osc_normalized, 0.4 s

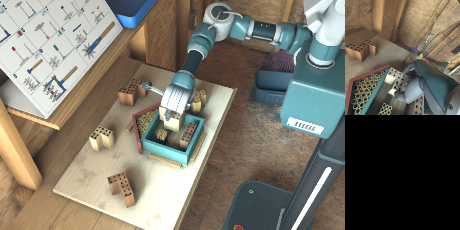R 463 125 124, 23 0 -97, 0 -100 0, 35, tips 15 13 124, 15 80 125, 6 45 62, -10 43 56, -22 42 51. Base. Camera 116 899 1077, 27 -60 -75, -92 -40 -1

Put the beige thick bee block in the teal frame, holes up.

[0.007, -0.009, -0.141, 0.000, 0.000, 0.000, 0.58, 0.000, 0.000, 0.000, 0.000, 0.000, 0.000, 0.000, 0.000, 0.000, 0.000, 0.000, 0.000, 0.000, 0.000, 0.000, 0.000, 0.000, 0.000]
